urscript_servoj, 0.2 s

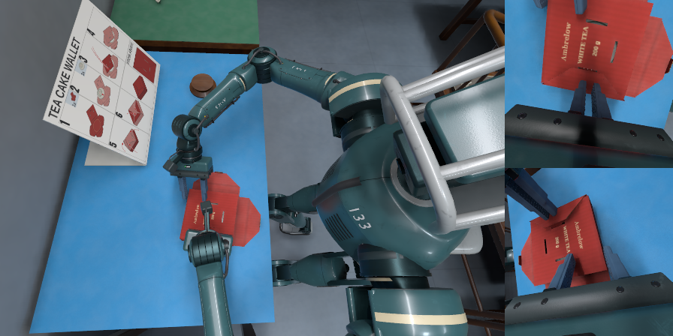R joints 66 42 -75 96 -77 62 -35, 466 -62 45, -5 65 -75, 98 -12 -18, 50. L joints 89 36 -98 113 -95 68 -20, 413 59 48, 7 -25 -97, -99 11 -10, 11. Torso joints 324. Base. Camera 346 161 798, -6 -39 -92, -100 -1 7
servoj([1.1582, 0.7287, -1.3112, 1.6681, -1.3393, 1.0792, -0.6187]) # right
rq_move(139) # right
servoj([1.5479, 0.6296, -1.7064, 1.9656, -1.6560, 1.1831, -0.3505]) # left
rq_move(229) # left
set_torso([0.324])
set_base([0.000, 0.000, 0.0000])

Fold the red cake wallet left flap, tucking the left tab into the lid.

servoj([1.1585, 0.7279, -1.3112, 1.6667, -1.3385, 1.0806, -0.6188]) # right
rq_move(140) # right
servoj([1.5800, 0.5461, -1.7417, 1.9394, -1.6831, 1.2758, -0.2825]) # left
rq_move(228) # left
set_base([0.000, 0.000, 0.0001])
